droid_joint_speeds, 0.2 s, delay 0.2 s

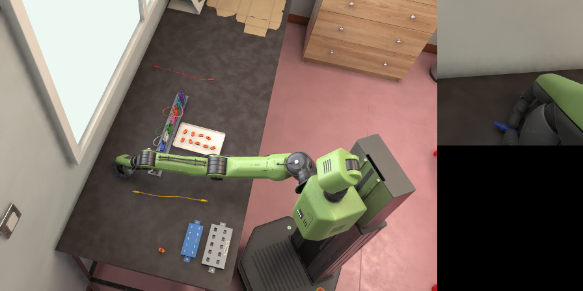R joints 58 29 39 -59 57, 722 -511 -5, 37 14 -92, 36 -93 0, 0, tips 18 38 105, 20 56 107, 7 45 63, -10 43 56. Torso joints 497. Base. Camera 748 426 1669, -25 -48 -84, -93 36 7

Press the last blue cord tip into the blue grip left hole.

[-0.01, 0.03, 0.26, -0.24, 0.00, 1.00, 0.000, 0.000, 0.000, 0.000, 0.000, 0.000, 0.000, 0.000, 0.000, 0.000, 0.000, 0.000, 0.000, 0.000, 0.000, 0.00]
